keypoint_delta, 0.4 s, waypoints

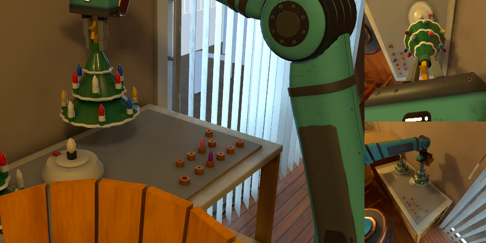R -198 304 1143, 0 100 0, -88 0 48, 28. Camera 613, 1 40 92, 100 -2 0

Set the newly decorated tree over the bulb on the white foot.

R451507420491500505509500495
